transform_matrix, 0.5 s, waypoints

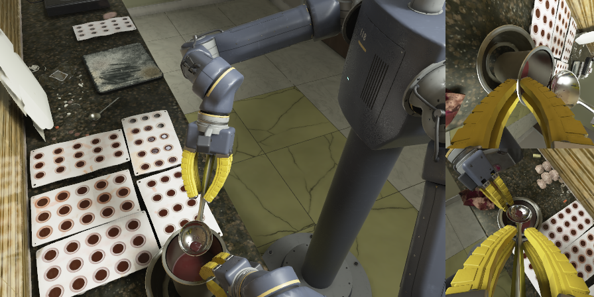R 525 188 1081, 23 49 -84, 91 -42 0, 12. L 524 306 958, 35 -57 -74, 39 -63 67, 2. Camera 563 640 1677, -13 -70 -71, -99 17 1
right matrix: 0.349 0.909 0.229 0.525 0.762 -0.417 0.495 0.188 0.545 0.002 -0.838 1.081; gripper: 0.012
left matrix: 0.853 0.388 0.348 0.524 0.521 -0.633 -0.573 0.306 -0.002 0.670 -0.742 0.958; gripper: 0.002

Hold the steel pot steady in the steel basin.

right matrix: 0.364 0.909 0.203 0.529 0.793 -0.417 0.445 0.194 0.489 -0.001 -0.872 1.074; gripper: 0.008
left matrix: 0.854 0.388 0.347 0.524 0.521 -0.635 -0.571 0.306 -0.001 0.668 -0.744 0.958; gripper: 0.000
